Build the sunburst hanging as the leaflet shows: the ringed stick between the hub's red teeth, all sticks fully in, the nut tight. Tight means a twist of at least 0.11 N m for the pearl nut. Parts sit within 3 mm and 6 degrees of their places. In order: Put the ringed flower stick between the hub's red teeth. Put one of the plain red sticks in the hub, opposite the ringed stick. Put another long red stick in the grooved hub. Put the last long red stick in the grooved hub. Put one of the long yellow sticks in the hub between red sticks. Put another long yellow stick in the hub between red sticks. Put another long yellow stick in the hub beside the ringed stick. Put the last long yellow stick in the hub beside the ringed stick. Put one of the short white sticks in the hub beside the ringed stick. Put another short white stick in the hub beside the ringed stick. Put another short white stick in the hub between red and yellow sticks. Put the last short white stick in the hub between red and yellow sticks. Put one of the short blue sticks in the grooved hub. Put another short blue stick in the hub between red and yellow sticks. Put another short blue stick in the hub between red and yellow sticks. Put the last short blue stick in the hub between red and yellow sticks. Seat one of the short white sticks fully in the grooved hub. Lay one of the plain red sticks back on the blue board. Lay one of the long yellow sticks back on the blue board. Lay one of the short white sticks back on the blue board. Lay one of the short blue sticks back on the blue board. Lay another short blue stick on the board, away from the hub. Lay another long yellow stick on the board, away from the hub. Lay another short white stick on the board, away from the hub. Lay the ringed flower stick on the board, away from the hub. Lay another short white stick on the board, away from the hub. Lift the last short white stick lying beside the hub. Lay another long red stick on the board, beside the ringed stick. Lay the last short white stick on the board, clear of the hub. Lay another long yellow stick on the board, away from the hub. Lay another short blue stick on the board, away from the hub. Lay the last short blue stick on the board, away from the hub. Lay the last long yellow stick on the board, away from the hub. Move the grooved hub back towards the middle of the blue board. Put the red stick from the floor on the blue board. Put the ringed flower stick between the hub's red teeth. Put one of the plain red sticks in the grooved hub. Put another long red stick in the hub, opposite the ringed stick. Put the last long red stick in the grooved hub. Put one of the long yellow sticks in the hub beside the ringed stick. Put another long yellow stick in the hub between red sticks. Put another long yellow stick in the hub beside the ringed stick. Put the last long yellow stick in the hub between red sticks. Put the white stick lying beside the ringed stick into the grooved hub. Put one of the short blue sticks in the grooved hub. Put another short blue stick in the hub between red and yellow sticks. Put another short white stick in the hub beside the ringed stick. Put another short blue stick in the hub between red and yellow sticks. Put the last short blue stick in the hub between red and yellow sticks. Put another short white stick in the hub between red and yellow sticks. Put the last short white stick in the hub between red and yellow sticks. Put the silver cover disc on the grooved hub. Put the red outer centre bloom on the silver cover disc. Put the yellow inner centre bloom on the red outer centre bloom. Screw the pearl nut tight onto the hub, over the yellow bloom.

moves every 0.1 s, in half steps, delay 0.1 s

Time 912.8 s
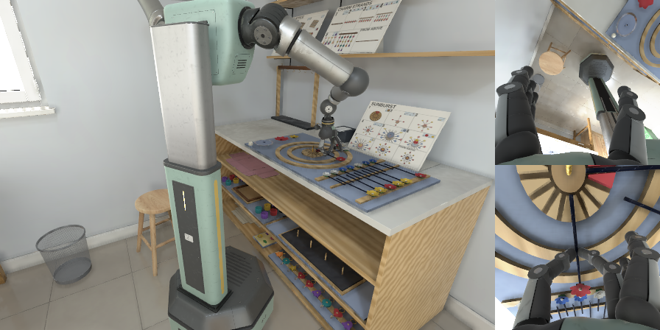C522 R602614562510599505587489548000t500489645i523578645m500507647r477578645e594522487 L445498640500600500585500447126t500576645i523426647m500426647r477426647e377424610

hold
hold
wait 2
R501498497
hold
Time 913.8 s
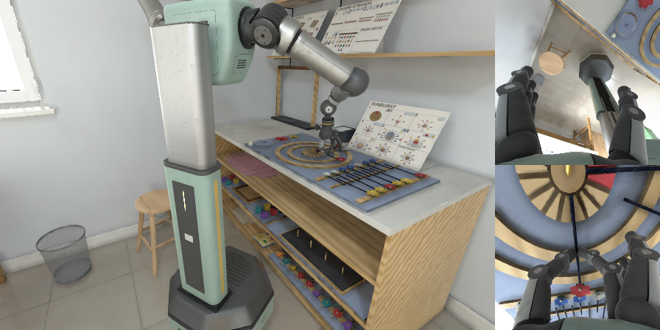C522 R602615562510599506587489548000t500489645i523578645m500507647r477578645e594522487 L445498640500600500585500447126t500576645i523426647m500426647r477426647e377424610

R496520497
R497516499
R497512499
R497508499
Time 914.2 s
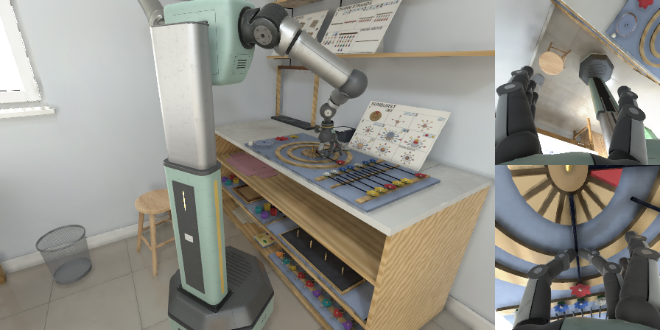C522 R602618562510599505587489548000t500489645i523578645m500507647r477578645e593524487 L445498640500600500585500447126t500576645i523426647m500426647r477426647e377424610

R496504502
R497500504
R497500504
hold
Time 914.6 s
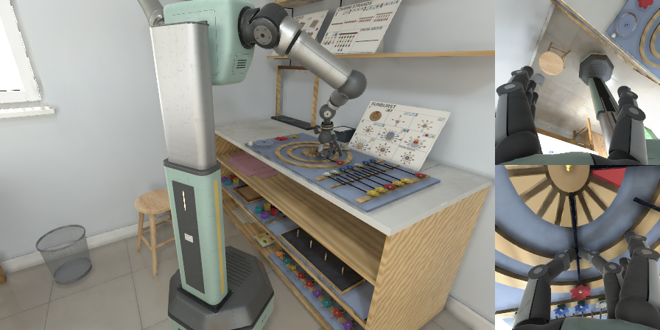C522 R602619562510599506587489548000t500490645i523578645m500507647r477578645e593524488 L445498640500600500585500447126t500576645i523426647m500426647r477426647e377424610

hold
hold
R499498498
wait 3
Rt500504499m500494498
Rt500501500m500499500
Rt500499500m500501500
hold
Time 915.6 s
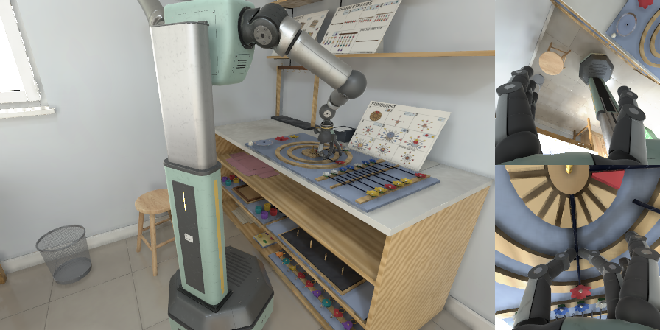C522 R602619562510599506587489548003t500488645i523578645m500509647r477578645e593524488 L445498640500600500585500447126t500576645i523426647m500426647r477426647e377424610

Rt500499499m500501499
Rt500499500
Rt500495500m500504500
Rt500491500i500511494m500508500r500511494
Rt500493500i500516491m500507500r500517491
Rt500497500i500519488
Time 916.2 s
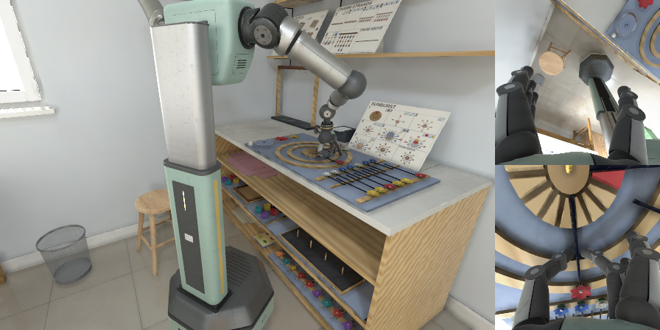C522 R602619562510599506587489548017t500481645i523589639m500516647r477590639e593524488 L445498640500600500585500447126t500576645i523426647m500426647r477426647e377424610

Ri500514490r500513491
Ri500510492r500509492
R499496498r500508494
R499488498i500504497
